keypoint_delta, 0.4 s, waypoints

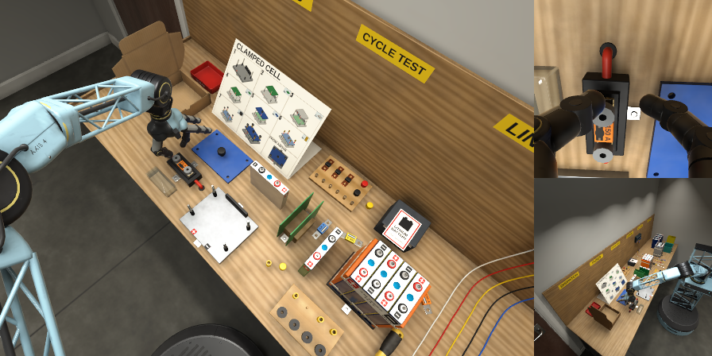R -279 857 545, 0 100 -1, 70 1 71, 34, tips 0 -30 176, 30 125 157, 0 27 178, -30 125 157. Base. Camera 1712, 4 89 45, 100 -4 0

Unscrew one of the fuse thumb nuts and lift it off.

R511504499495500498501500506t500500500i500499501m500500500r500499501 B500500500
